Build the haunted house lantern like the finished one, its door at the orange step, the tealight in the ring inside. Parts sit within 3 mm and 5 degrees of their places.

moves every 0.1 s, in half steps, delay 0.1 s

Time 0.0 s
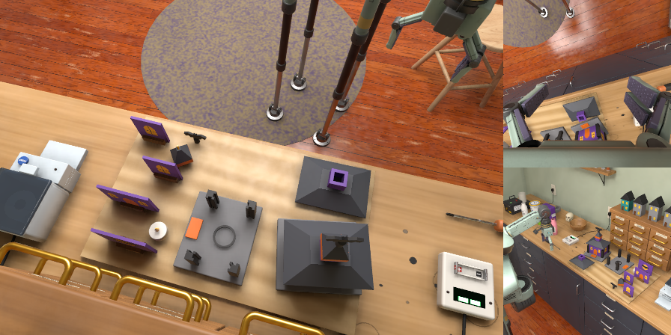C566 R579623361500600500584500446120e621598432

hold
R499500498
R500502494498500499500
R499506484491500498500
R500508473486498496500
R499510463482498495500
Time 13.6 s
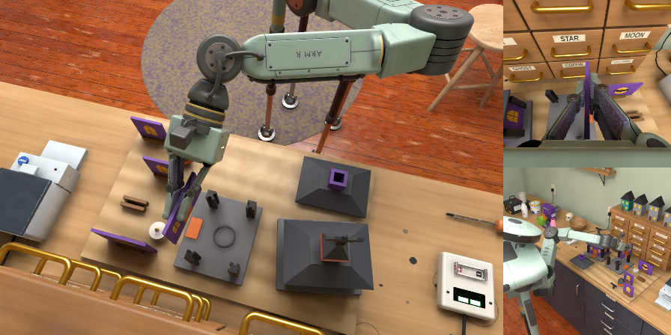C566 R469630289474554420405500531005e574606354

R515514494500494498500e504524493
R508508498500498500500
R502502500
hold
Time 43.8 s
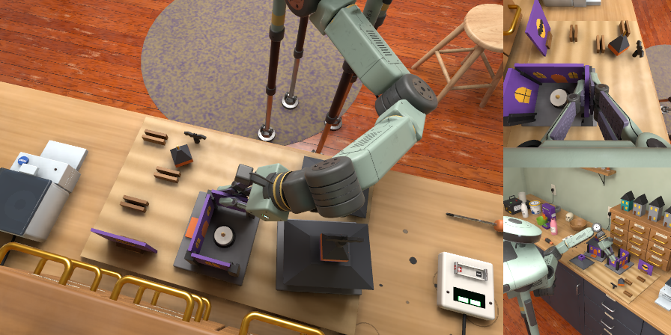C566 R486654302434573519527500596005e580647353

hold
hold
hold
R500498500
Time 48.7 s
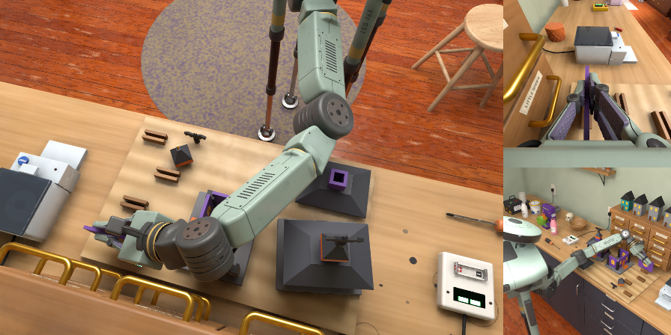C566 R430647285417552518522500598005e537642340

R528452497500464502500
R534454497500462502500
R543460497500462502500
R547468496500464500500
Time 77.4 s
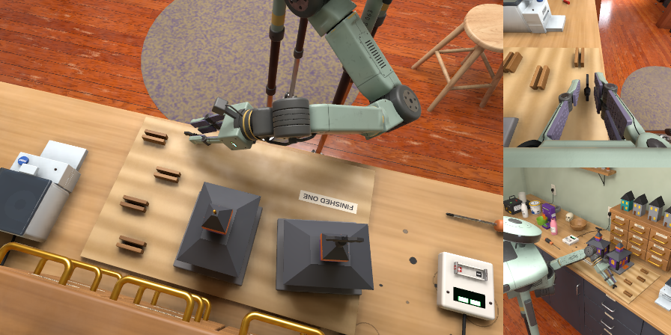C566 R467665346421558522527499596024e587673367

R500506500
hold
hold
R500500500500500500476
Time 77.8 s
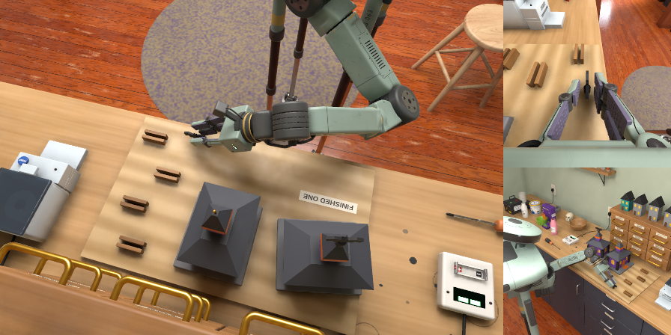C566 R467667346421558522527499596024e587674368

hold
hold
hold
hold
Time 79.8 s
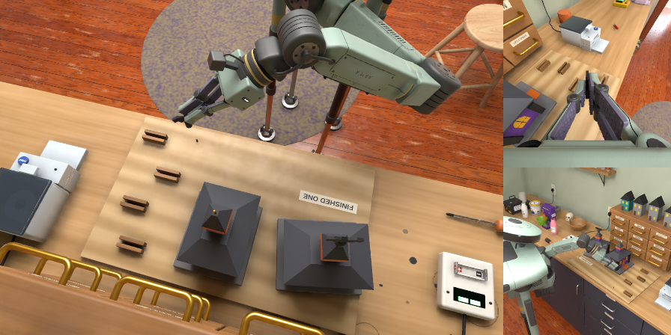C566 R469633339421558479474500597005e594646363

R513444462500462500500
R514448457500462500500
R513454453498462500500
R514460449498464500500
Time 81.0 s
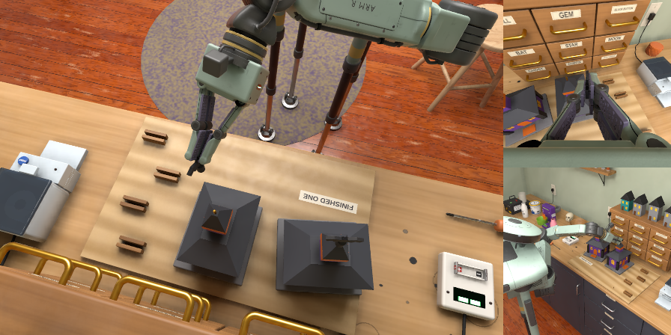C566 R479610305462558428411499546005e587608362

R520496433500470498500
R518504442500478500500
R511514464498488500500
R507516480
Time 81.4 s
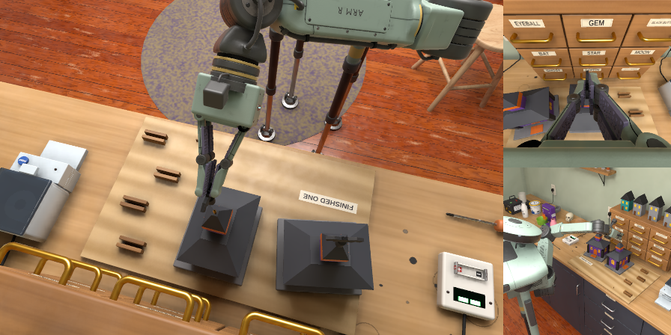C566 R483610292477558422404500527005e581602361

hold
hold
hold
R500504502
R500508502
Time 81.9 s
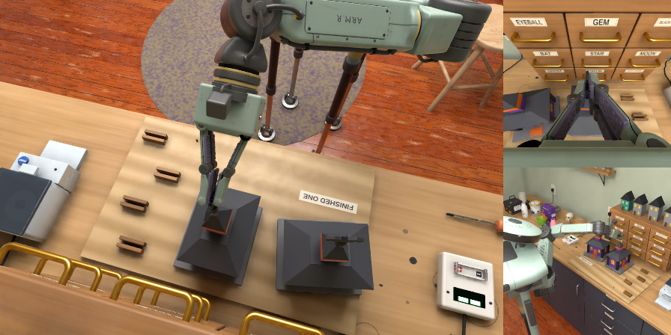C566 R484612291478557421404500527005e581603360

R500510500
R500512500
R498512500
R500512500
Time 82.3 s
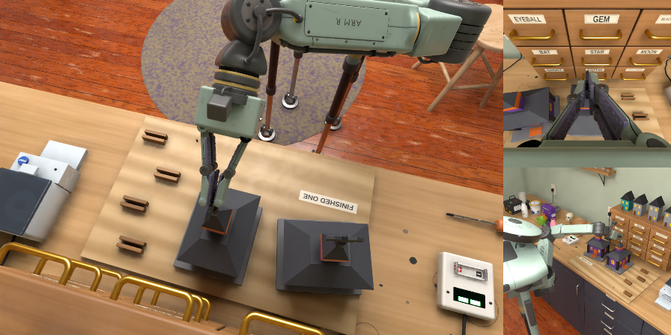C566 R484614291478557421404500527005e581604360

R500512500
R500512500
R500512500
R500512500
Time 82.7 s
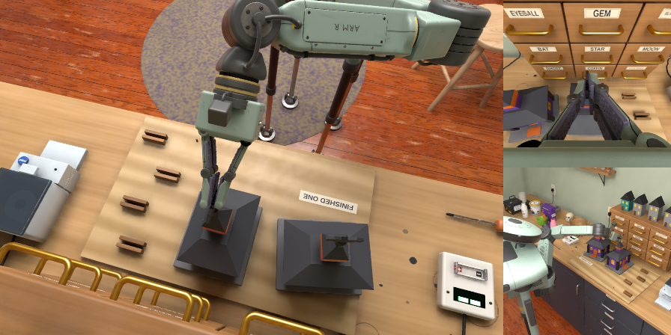C566 R484617291478557421404500527005e582605360

R500508500
hold
hold
R500502500502500500514
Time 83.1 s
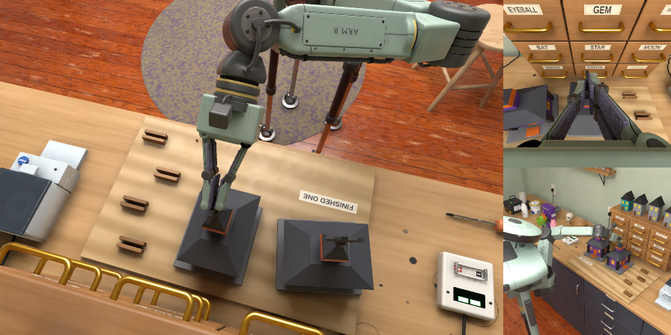C566 R484618291478557421404500527005e582606360

hold
hold
hold
hold
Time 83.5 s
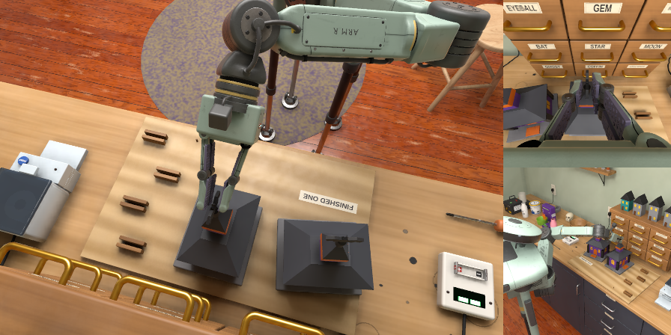C566 R484618291478558421404500527020e582606360

hold
R500494500
R500484500
R500468502
R500454502
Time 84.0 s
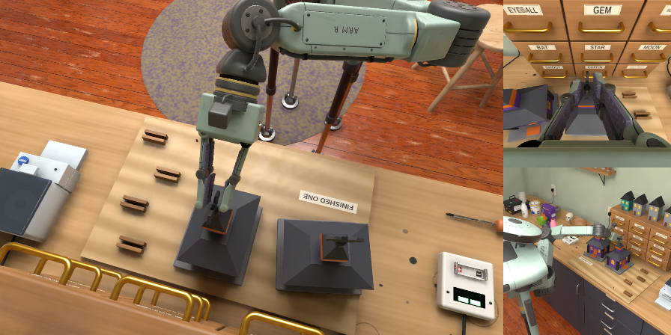C566 R484616291478558421404500527020e582604360

R505452513500500500540
R512462532500500500540
R523474556500500500540
R532482576500500500540
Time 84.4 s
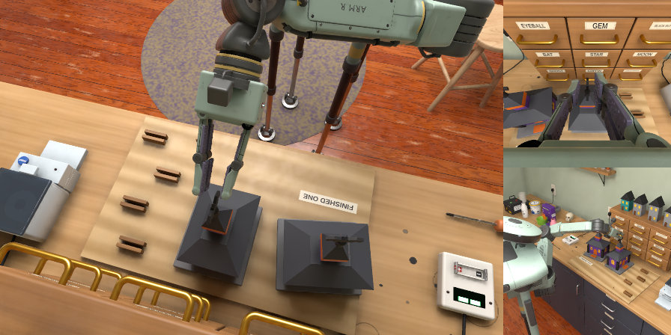C566 R485607296478558421404500527032e583601363

R535492586500500500540
R535500586500500500540
R529506573500500498540
R522510552500500498540
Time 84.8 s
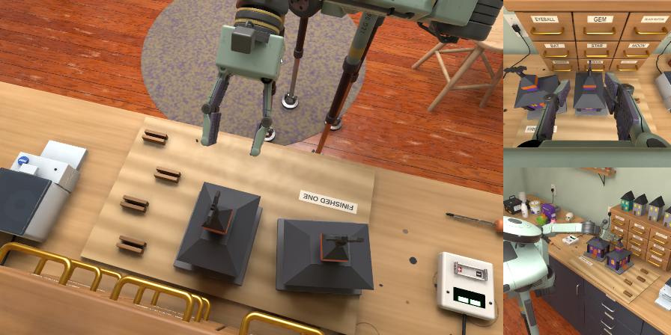C566 R492605311478557421404500527062e590600369

R513510528502500500540
R505506511502500500540
R500502502
hold
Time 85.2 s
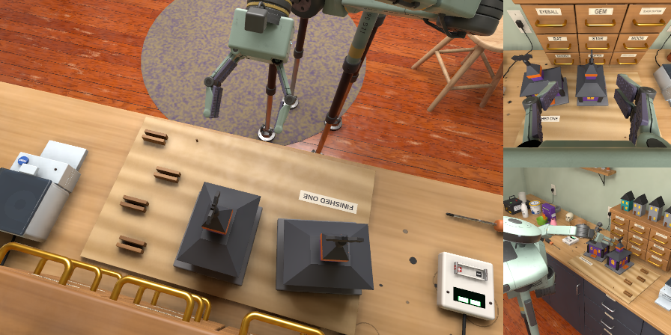C566 R495607319478557421404501527098e594601372

hold
hold
hold
hold
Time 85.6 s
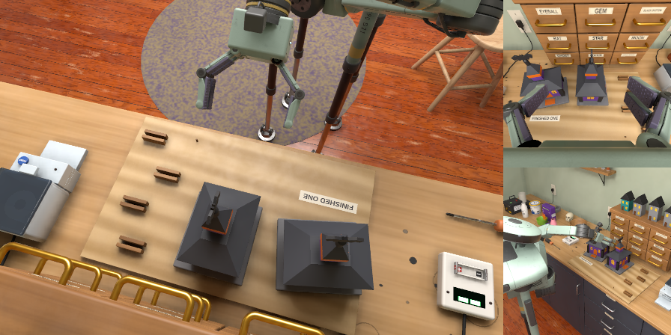C566 R495607319478557421404501527120e594601372

hold
hold
hold
hold
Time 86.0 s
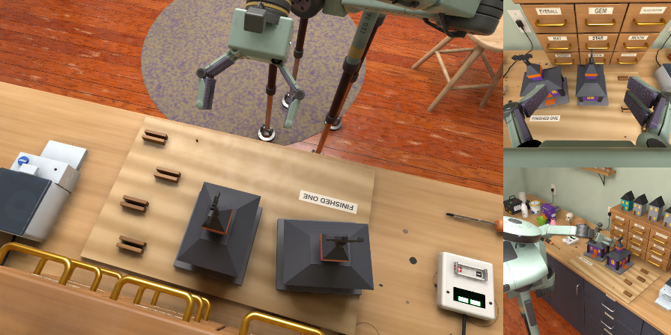C566 R495607319478557421404501527120e594601372

hold
hold
hold
hold
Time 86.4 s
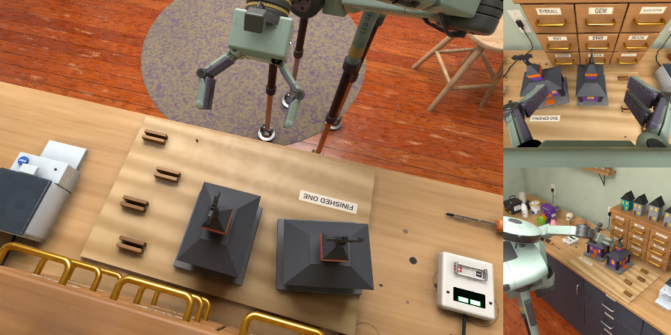C566 R495607319478557421404501527120e594601372

done
